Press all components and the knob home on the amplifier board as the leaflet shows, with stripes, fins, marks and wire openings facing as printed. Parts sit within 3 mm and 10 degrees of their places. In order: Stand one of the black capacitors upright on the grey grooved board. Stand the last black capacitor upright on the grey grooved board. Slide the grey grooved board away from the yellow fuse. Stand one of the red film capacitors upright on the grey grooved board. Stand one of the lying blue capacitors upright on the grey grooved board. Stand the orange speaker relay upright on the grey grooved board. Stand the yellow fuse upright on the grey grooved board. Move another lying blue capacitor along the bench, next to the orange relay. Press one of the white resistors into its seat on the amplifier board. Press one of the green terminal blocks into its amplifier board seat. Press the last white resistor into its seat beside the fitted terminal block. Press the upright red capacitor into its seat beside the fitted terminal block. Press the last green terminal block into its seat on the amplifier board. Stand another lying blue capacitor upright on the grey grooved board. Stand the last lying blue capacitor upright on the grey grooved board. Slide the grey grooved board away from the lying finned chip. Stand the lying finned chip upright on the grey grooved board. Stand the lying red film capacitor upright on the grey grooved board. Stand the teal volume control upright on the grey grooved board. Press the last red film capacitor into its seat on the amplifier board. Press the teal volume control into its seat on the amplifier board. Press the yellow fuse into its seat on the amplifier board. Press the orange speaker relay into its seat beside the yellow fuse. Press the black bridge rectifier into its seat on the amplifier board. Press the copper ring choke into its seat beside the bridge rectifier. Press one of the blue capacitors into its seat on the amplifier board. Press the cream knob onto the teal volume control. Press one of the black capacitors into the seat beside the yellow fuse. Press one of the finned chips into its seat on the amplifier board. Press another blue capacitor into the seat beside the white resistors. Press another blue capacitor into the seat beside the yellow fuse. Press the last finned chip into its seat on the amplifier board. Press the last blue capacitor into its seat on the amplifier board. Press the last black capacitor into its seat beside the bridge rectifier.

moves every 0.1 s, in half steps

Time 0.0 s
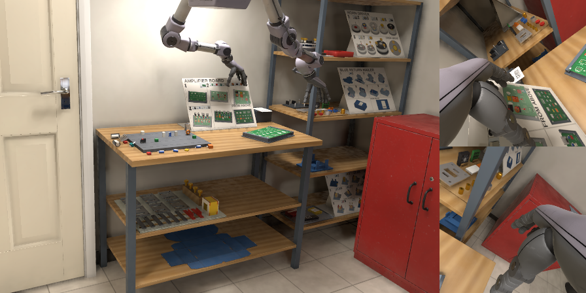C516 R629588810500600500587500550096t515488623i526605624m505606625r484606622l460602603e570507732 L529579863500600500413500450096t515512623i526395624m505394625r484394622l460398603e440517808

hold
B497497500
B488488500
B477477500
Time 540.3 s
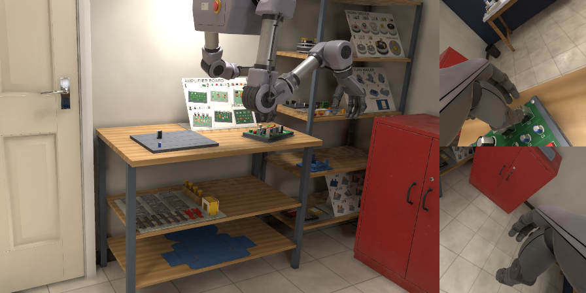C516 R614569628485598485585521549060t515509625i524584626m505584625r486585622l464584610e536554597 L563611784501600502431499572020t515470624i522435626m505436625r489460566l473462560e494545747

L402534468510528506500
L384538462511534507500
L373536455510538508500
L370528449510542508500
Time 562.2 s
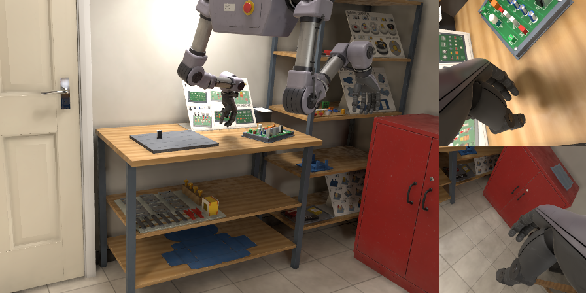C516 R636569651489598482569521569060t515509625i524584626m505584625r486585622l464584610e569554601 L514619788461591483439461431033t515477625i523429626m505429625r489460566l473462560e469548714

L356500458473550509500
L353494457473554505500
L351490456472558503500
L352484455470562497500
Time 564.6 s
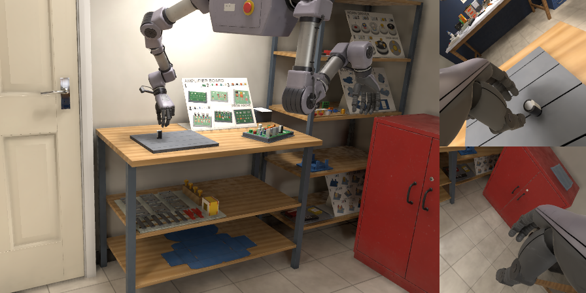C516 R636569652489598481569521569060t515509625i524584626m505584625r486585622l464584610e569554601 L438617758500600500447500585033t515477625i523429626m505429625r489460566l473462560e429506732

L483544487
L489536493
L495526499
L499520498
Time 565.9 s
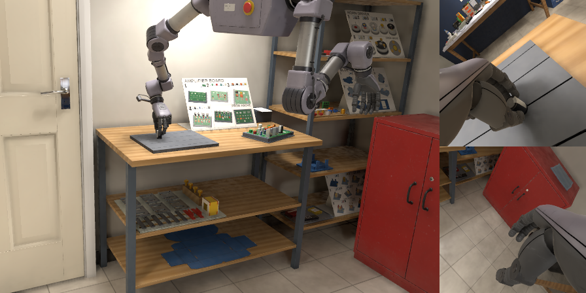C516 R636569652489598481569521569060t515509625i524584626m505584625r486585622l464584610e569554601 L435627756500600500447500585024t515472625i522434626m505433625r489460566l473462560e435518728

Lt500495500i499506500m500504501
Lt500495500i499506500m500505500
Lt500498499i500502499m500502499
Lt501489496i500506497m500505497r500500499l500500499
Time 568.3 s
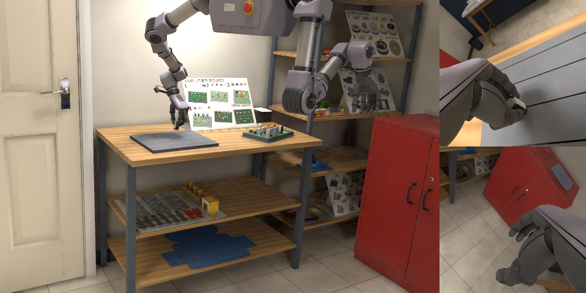C516 R636569651489598481569521569060t515509625i524584626m505584625r486585622l464584610e569554601 L454619771492600503425492566017t515469624i522437625m505436625r488457556l472460551e433510734

L629496591507450503500t503477492i499512496m500511495
L626488586504450500500t503475490i499514495m500512494
L627478585505450497500m500512495
L627470585504452495500
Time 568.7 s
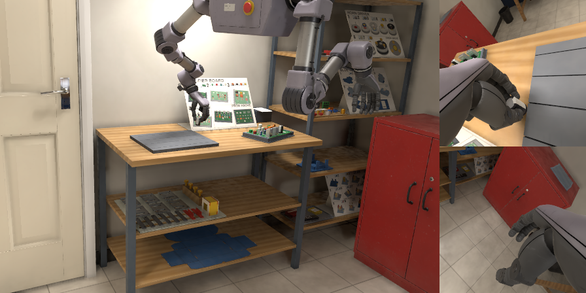C516 R636569651489598481569521569060t515509625i524584626m505584625r486585622l464584610e569554602 L484616792490599502405490531016t514468624i522438625m505436625r488457556l472460551e443521737

L626460583502454492500
L620454577501456490500
L605454568501462490500
L592456557500468488500
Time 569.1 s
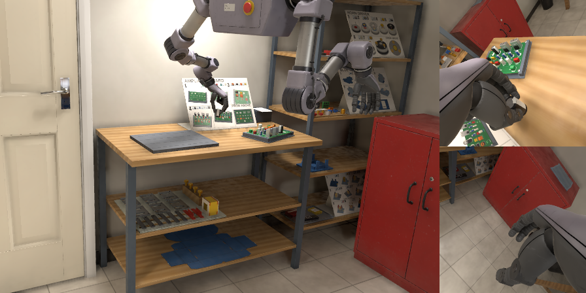C516 R636569652489598481569521569060t515509625i524584626m505584625r486585622l464584610e569554602 L507606808496600500400496502016t514468624i522438625m505436625r488457556l472460551e454527741

L573460545501474490500
L553468534500480493500
L526484517500490496500
L509494507501496497500
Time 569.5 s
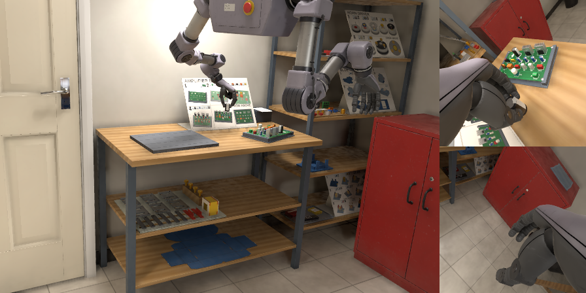C516 R636569652489598481569521569060t515509625i524584626m505584625r486585622l464584610e569554601 L517601814501600499401501490016t514468624i522438625m505436625r488457556l472460551e460529744

L500500500
hold
B499501499
B498503494
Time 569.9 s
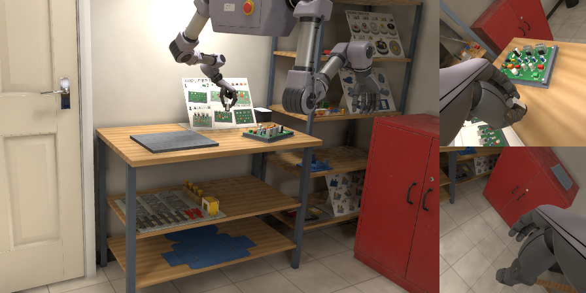C516 R636569651489598481570521569060t515509625i524584626m505584625r486585622l464584610e568554601 L517601814501600500401501490016t514468624i522438625m505436625r488457556l472460551e460529744

B497508484
B495515472
B492522460
B490527449
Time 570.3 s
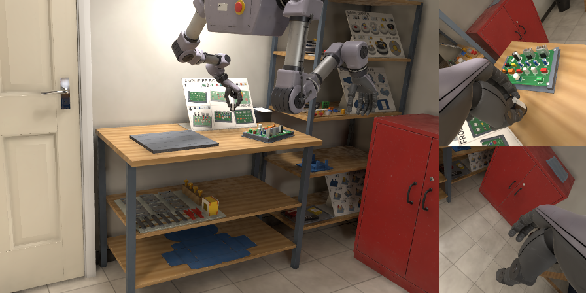C516 R631569646488598482574521564060t515509625i524584626m505584625r486585622l464584610e560554601 L524601817501600500400501497016t514468624i522438625m505436625r488457556l472460551e462529751

B489532440
B488536433
Lt505476491 B487540426
B487542421
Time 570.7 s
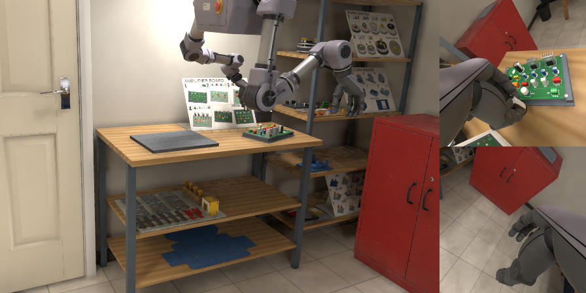C516 R612569633484598486586521546060t515509625i524584626m505584625r486585622l464584610e537554603 L545601823501600499402501519016t515468624i522438625m505436625r488457556l472460551e469529769

B487544418
B487544418
B486543419
B487541423
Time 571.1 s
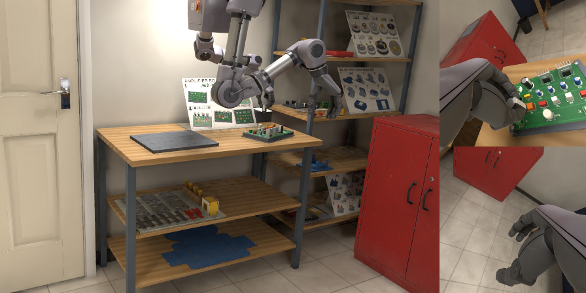C516 R590569624481598490595521524060t515509625i524584626m505584625r486585622l464584610e510554612 L569601824501600499409501541016t516468624i522438625m505436625r488457556l472460551e483529790

B488538429
B489535434
Lt502475490 B489530443
B491525452
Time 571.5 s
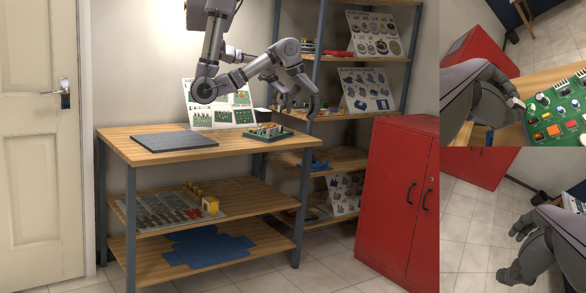C516 R572569620480598493598521507060t515509625i524584626m505584625r486585622l464584610e490554625 L588601821500600499418501557016t515468624i522438625m505436625r488457556l472460551e498529804

B493519464
B495513475
B497507487
Lt503479493i499512496m500510496
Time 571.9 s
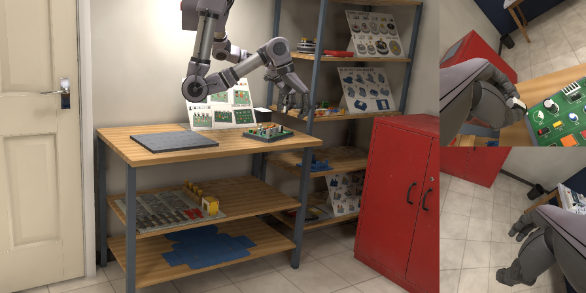C516 R565569620479598495598521500060t515509625i524584626m505584625r486585622l464584610e482554631 L594601819500600499422501562016t515468624i522438625m505436625r488457556l472460551e505529809

Lt502483495i499510497m500508497
hold
hold
L500502500t503482494i499509497
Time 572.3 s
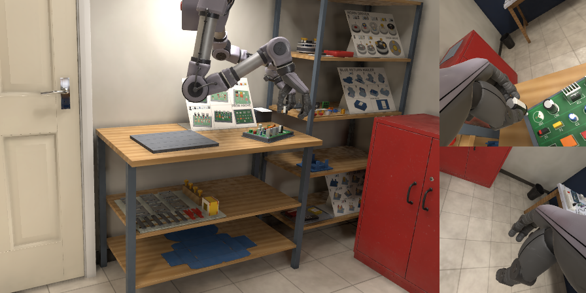C516 R566569619479598494598521500060t515509625i524584626m505584625r486585622l464584610e483554631 L594601819501600499422501562017t515469624i522438625m505436625r488457556l472460551e505529808

L504514500
L506530499
L509544495
L508552493500502500500
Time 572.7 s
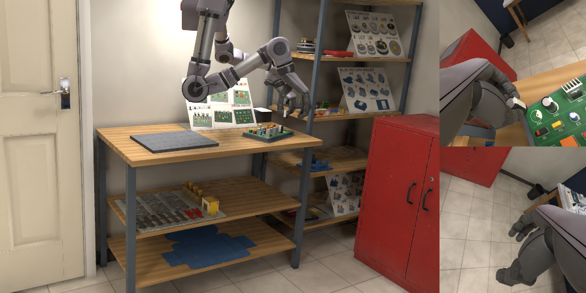C516 R566569620479598494598521500060t515509625i524584626m505584625r486585622l464584610e483554631 L595608818501600499422501562017t515469624i522438625m505436625r488457556l472460551e508532805

L506544494t502481494i499510497
L502528496t502478492i499512496m500509496
L500514500t502477492m500510496
hold
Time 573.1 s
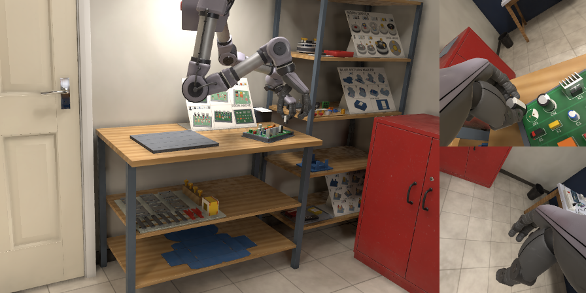C516 R566569620479598494598521500060t515509625i524584626m505584625r486585622l464584610e482554631 L596613818501600499422501563017t515469624i522438625m505436625r488457556l472460551e513535801

hold
Lt503482494i499510497m500508497
L498502501
L500510500
L502520499501500502500
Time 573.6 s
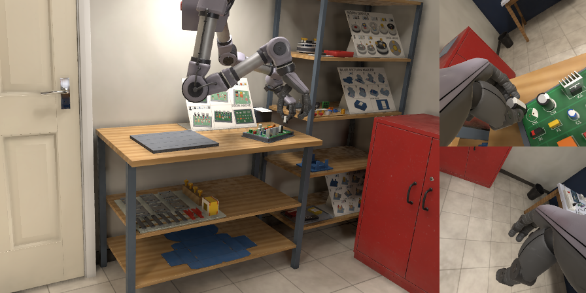C516 R566569620479598494598521500060t515509625i524584626m505584625r486585622l464584610e482554631 L596614818501600499422501563017t515469624i522438626m505436625r488457556l472460551e513535801

L501530497
L501534497
L500532500
L501524502
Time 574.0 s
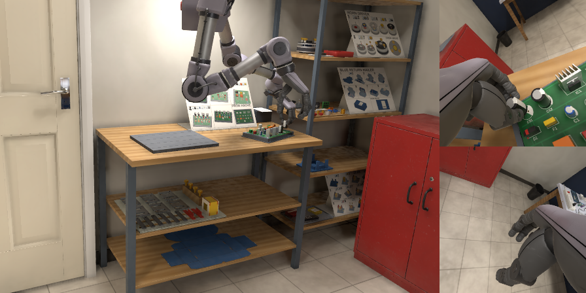C516 R566569619479598494598521500060t515509625i524584626m505584625r486585622l464584610e482554631 L596620817500600499422500563017t515469624i522438626m505436625r488457556l472460551e518536797

L500518500
L500512500
hold
L500502500
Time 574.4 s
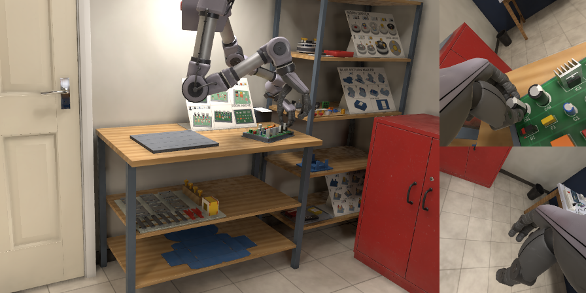C516 R566569619479598494598521500060t515509625i524584626m505584625r486585622l464584610e482554631 L596623818500600499422500563017t515469624i522438626m505436625r488457556l472460551e521536796

L499504498
L499506498
L497506499
L497508499t502481494
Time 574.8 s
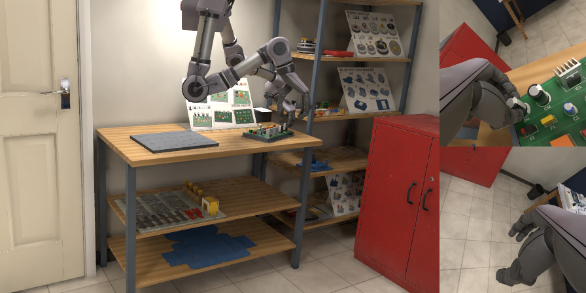C516 R566569620479598494598521500060t515509625i524584626m505584625r486585622l464584610e482554631 L596624818500600499422500563017t515469624i522438626m505436625r488457556l472460551e521536796

Lt502479493i499512496m500510496
L496508498t503476491i499513495m500511495
L496508498t503475490i499514495
hold
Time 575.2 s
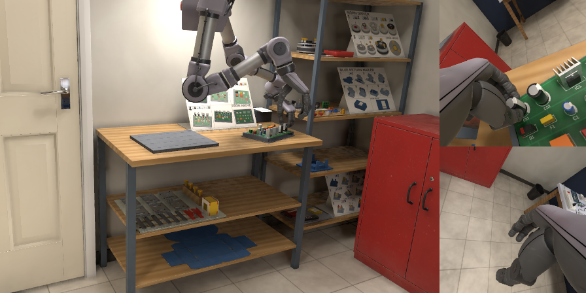C516 R566569620479598494598521500060t515509625i524584626m505584625r486585622l464584610e482554631 L596624818500600499422501563016t515469624i522438625m505436625r488457556l472460551e521536796

hold
hold
L496510498
L495512496
L493514497
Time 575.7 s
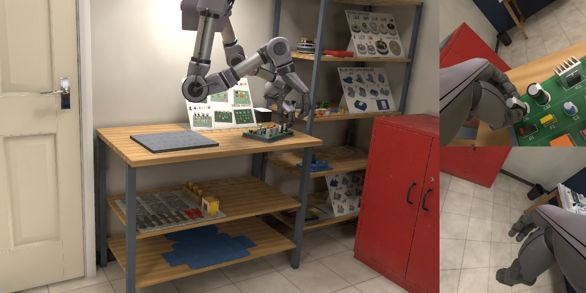C516 R566569620479598494598521500060t515509625i524584626m505584625r486585622l464584610e482554631 L596625818500600499422501563016t515468624i522438625m505436625r488457556l472460551e522536795

L492516495
L492516495
L492514495
L492514495
hold
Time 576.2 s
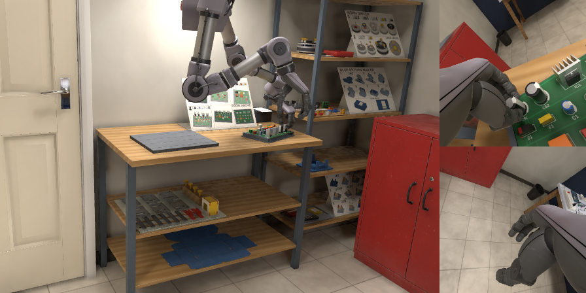C516 R566569620479598494598521500060t515509625i524584626m505584625r486585622l464584610e482554631 L596626817500600499422501563016t515468624i522438625m505436624r488457556l472460551e522536795

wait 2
L496506498
L498500501t502481494i499510497m500508498
L500500500t501494498i500503499m500503499
Lt500501500i500500499m500500499
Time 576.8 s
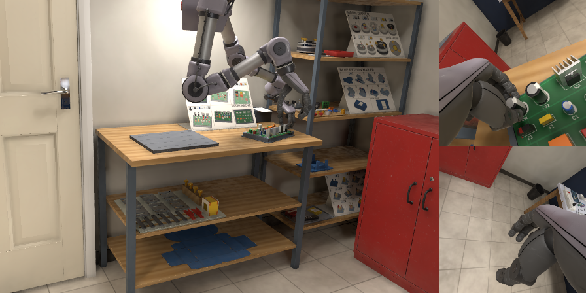C516 R566569620479598494598521500060t515509625i524584626m505584625r486585622l464584610e482554631 L596626817500600499422500563018t515469624i522437625m505436625r488457556l472460551e523536795

Li500499500
Lm500499500
Lt500500499i500499500m500499500
Lt500502500i500498500m500497500
Lt500504500i500496500m500496500
Li500497500
